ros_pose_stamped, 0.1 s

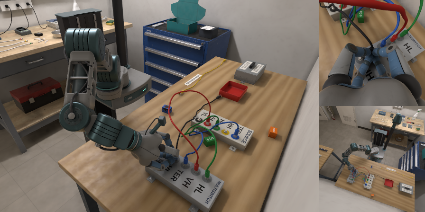R 579 -220 54, 39 63 -67, 39 -77 -50, 6, tips 0 -16 154, 15 0 154, 0 9 157, -5 0 156. Base. Camera 817 -604 583, -49 64 -58, 78 62 2
pose: {position: {x: 0.5792, y: -0.2201, z: 0.0540}, orientation: {x: -0.905, y: -0.128, z: -0.262, w: 0.311}}
gripper: {position: 0.0061}
thumb: {thumb_x: 0.0000, thumb_y: -0.0156, thumb_z: 0.1540}
index: {index_x: 0.0148, index_y: 0.0000, index_z: 0.1539}
middle: {middle_x: 0.0000, middle_y: 0.0095, middle_z: 0.1574}
ring: {ring_x: -0.0052, ring_y: 0.0000, ring_z: 0.1560}
base: {forward: 0.0000, left: 0.0000, turn_left: 0.000}

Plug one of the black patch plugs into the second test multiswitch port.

pose: {position: {x: 0.5806, y: -0.2197, z: 0.0443}, orientation: {x: -0.909, y: -0.123, z: -0.252, w: 0.307}}
gripper: {position: 0.0000}
thumb: {thumb_x: 0.0000, thumb_y: 0.0153, thumb_z: 0.1303}
index: {index_x: -0.0292, index_y: 0.0000, index_z: 0.1120}
middle: {middle_x: 0.0000, middle_y: -0.0395, middle_z: 0.1034}
ring: {ring_x: 0.0411, ring_y: 0.0000, ring_z: 0.1034}
